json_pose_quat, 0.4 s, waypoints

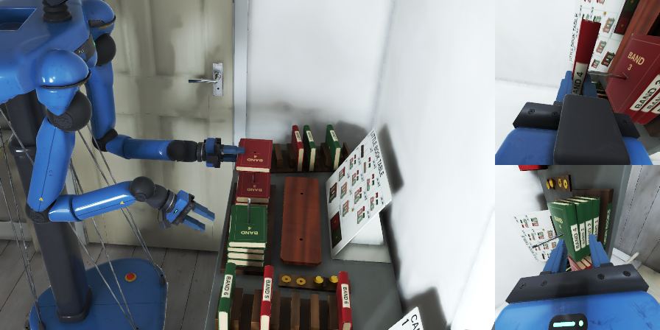R 429 -228 157, 81 0 -58, -58 0 -81, 43. L 552 51 219, 99 -14 0, 0 0 -100, 22. Base. Camera 468 -1455 1209, 6 82 -57, 100 -6 2
{"right": {"position": [0.429, -0.228, 0.157], "rotation": [0.323, -0.629, 0.629, -0.322], "gripper": 0.043}, "left": {"position": [0.552, 0.051, 0.219], "rotation": [0.465, -0.461, 0.534, -0.534], "gripper": 0.022}, "base": [0.000, 0.000, 0.000]}

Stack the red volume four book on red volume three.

{"left": {"position": [0.553, 0.050, 0.162], "rotation": [0.467, -0.460, 0.533, -0.535], "gripper": 0.000}}
